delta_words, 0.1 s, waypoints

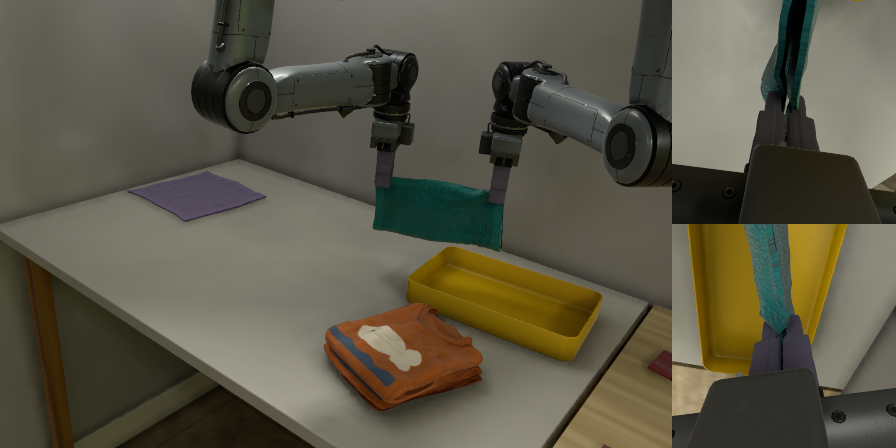R 324 402 1088, 0 100 -1, 26 1 97, 6. L 117 404 1144, 0 100 -1, -26 -1 -96, 6. Base. Camera 612, 2 40 92, 100 -6 0

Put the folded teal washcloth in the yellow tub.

R left 1 away 1 tipaway 0 close 6 L left 1 tipaway 0 open 1 B462473353
